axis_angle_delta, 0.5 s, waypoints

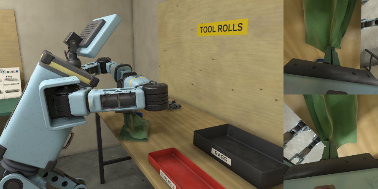R 363 -90 72, 0 1 -100, 89 -45 0, 2. L 451 87 75, 0 0 -100, -88 47 0, 2. Base. Camera 11 -1136 501, 37 90 -24, 92 -39 -2

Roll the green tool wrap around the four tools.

right position: -0.4 0.3 -1.3; gripper: 0.1
left position: -0.5 0.2 -1.3; gripper: 0.0
base: 0.0 0.0 0.0
